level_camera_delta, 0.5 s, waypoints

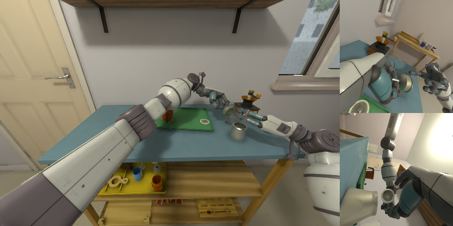R 368 280 488, -39 9 92, -81 -51 -29, 78, tips 21 9 153, 34 107 155, 9 107 155. L 309 290 585, 30 57 -76, -89 -12 -44, 0, tips 24 -44 133, 27 -69 135, 9 -55 79. Camera 1303, 0 47 88, 100 0 0

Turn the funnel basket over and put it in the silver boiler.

R498499501513490503501t500500500i500500500m500500500 L519496482486495498501t501494498i501506498m500500500
